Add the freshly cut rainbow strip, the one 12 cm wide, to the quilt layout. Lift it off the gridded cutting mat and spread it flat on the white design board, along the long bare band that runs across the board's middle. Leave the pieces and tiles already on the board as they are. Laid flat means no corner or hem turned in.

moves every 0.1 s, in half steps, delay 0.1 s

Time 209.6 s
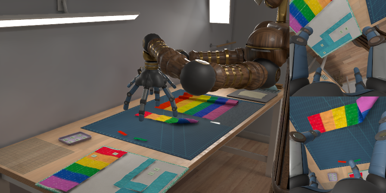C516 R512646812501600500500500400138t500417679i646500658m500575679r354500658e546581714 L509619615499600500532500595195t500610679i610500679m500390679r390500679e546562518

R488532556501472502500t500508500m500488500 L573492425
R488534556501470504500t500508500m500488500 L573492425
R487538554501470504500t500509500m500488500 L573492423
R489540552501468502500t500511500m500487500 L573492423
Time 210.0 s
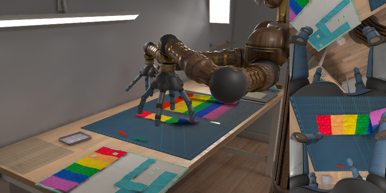C516 R508653824501600499523499403114t500427679i646500658m500561679r354500658e547583728 L525618598499600501532500595195t500610679i610500679m500390679r390500679e567563503

R489540547501466502500t500512500m500487500 L568492429
R491542545501466502500t500512500m500487500 L562494435
R491544540501466502500t500513500m500487500 L552494444
R492546534501466504500t500513499m500487499 L543494455
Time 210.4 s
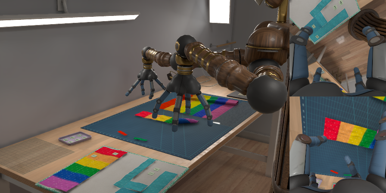C516 R505662835501600499547499412083t500442679i646500658m500545679r354500658e550587742 L540617582499600501532500595195t500610679i610500679m500390679r390500679e591567493

R492544530501466504500t500513499m500493499 L532496467
R497544524501466502500t500513500m500495500 L523498478
R498544520502468501500t500511500m500497500 L514498490
R498540513501472502500t500500499
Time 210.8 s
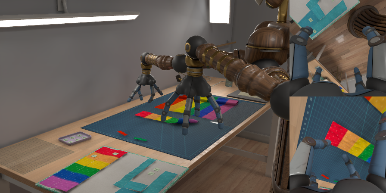C516 R503672841501600499569499427055t500459679i646500658m500534679r354500658e554592751 L547616574500600500532500595195t500610679i610500679m500390679r390500679e605570490

R500532508501476502500t500506497i497500502m500487495r503500502
R504526505501480502500t500503500i500500499m500499500r500500499
R502518501501484502500t500502501i501500499m500503501r499500499 L504496499
R502512501501490502500t500501502m500506502
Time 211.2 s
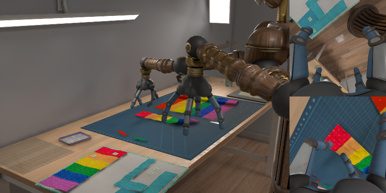C516 R503680843501600499582499442040t500466677i644500659m500526677r356500659e556596755 L547616574500600500532500595195t500610679i610500679m500390679r390500679e605570490

R502506501t500503499i500500501m500496498r500500501 L504498501
R502502501500498500500t500509496i494500505m500485493r506500505
Rt500502499i499500500m500498499r501500500
R504500501t500498502i502500499m500507503r498500499
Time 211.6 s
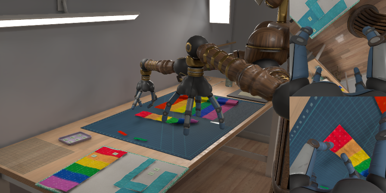C516 R502682843500600500585500447035t500470677i644500659m500525676r356500659e556597755 L547616574500600500532500595195t500610679i610500679m500390679r390500679e605570490

hold
hold
hold
R506498500 L505496503
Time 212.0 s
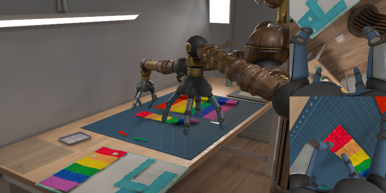C516 R503682843500600500585500447043t500468679i646500657m500531679r354500657e556597755 L547616574500600500532500595195t500610679i610500679m500390679r390500679e605570490

hold
hold
R502500501 L504498501
R501508504
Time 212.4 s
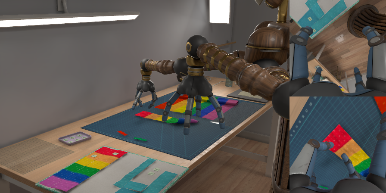C516 R503682843500600500585500447044t500468679i646500657m500531679r354500657e556597755 L548616574500600500532500595195t500610679i610500679m500390679r390500679e605570490

R502518506
R502528508
R502532508501502502500
R502532508
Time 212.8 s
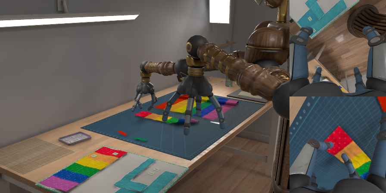C516 R503687845500600500584499446044t500468679i646500657m500531679r354500657e557599757 L548616574500600500532500595195t500610679i610500679m500390679r390500679e605570490

R500530506
R501526504
R502520501
R502516501
